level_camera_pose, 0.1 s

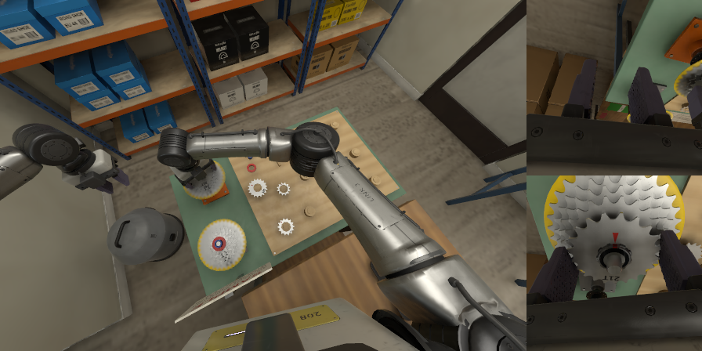R -210 544 214, 0 100 0, 73 0 68, 86. L -429 486 165, 9 98 -15, 85 0 52, 37. Base. Camera 688, 0 93 36, 100 0 0
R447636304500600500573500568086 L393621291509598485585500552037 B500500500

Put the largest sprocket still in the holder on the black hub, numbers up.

R447637304500600500573499568076
